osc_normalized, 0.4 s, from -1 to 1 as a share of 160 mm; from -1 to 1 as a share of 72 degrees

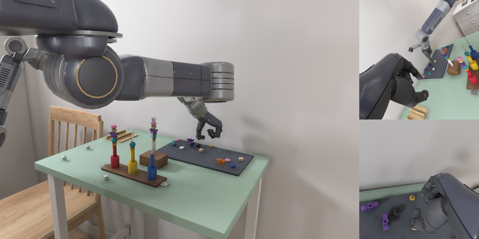R 698 -177 48, 11 11 -99, 76 -65 1, 14, tips 17 26 107, 17 67 108, 6 44 74, -10 41 66, -21 39 60. L 399 184 242, 25 -36 -90, -51 74 -44, 14, tips 15 -27 125, 15 -68 126, 6 -44 74, -10 -40 66, -22 -39 60. Base. Camera -215 -558 391, 84 47 -26, 49 -87 2

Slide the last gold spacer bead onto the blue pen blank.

[0.100, -0.038, -0.108, 0.007, -0.006, -0.032, 0.70, 0.000, 0.000, 0.000, 0.000, 0.000, 0.000, 0.000, 0.000, 0.000, 0.000, 0.000, 0.000, 0.000, 0.000, 0.000, 0.000, 0.000, 0.000, 0.000, 0.000, 0.000, 0.71, 0.000, 0.000, 0.000, 0.000, 0.000, 0.000, 0.000, 0.000, 0.000, 0.000, 0.000, 0.000, 0.000, 0.000, 0.000, 0.000, 0.000, 0.000]
